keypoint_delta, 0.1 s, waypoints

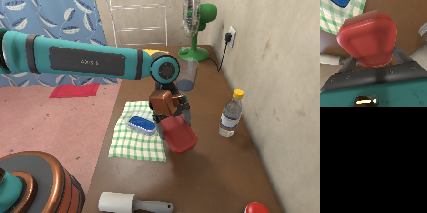R 28 485 381, 16 94 -29, 87 0 49, 97. Camera 601, -4 70 72, 100 5 0

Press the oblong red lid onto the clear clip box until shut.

R468492518521503507487502522
